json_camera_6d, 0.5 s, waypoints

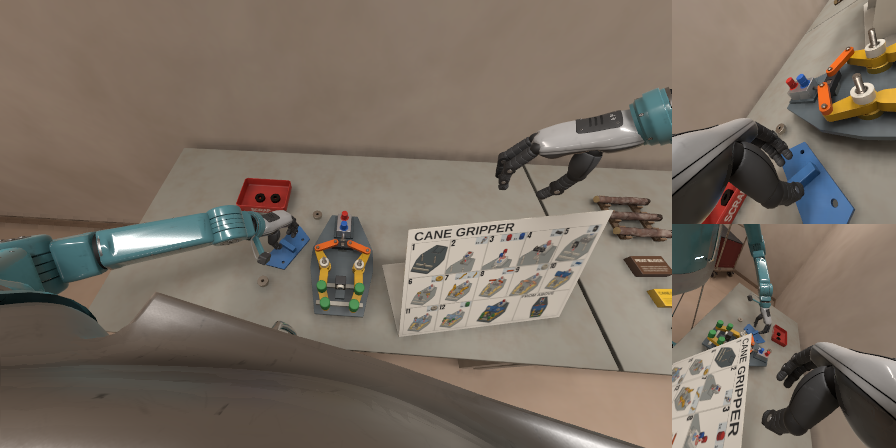R 317 -64 412, 0 53 85, -89 -38 24, 44, tips 15 17 124, 24 76 125, 7 76 125. L -143 42 692, 1 54 84, -56 70 -44, 34, tips 15 -22 124, 23 -71 125, 6 -71 125. Base. Head 16 57. Camera 1425, 0 -54 -84
{"right": {"position": [0.317, -0.064, 0.412], "rotation": [-0.452, 0.754, -0.477, -0.892, -0.382, 0.240], "gripper": 0.044, "thumb": [0.015, 0.017, 0.124], "index": [0.024, 0.076, 0.125], "middle": [0.007, 0.076, 0.125]}, "left": {"position": [-0.143, 0.042, 0.692], "rotation": [0.827, 0.470, -0.307, -0.562, 0.699, -0.442], "gripper": 0.034, "thumb": [0.015, -0.022, 0.124], "index": [0.023, -0.071, 0.125], "middle": [0.006, -0.071, 0.125]}, "base": [0.000, 0.000, 0.000], "head": [0.278, 1.001]}

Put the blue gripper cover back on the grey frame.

{"right": {"position": [0.317, -0.063, 0.412], "rotation": [-0.452, 0.754, -0.477, -0.892, -0.382, 0.240], "gripper": 0.044, "thumb": [0.015, 0.017, 0.124], "index": [0.024, 0.076, 0.125], "middle": [0.007, 0.077, 0.125]}, "left": {"position": [-0.142, 0.061, 0.721], "rotation": [0.827, 0.474, -0.302, -0.562, 0.696, -0.447], "gripper": 0.034, "thumb": [0.015, -0.022, 0.124], "index": [0.023, -0.071, 0.125], "middle": [0.006, -0.070, 0.125]}, "base": [0.000, 0.000, 0.000], "head": [0.278, 1.001]}
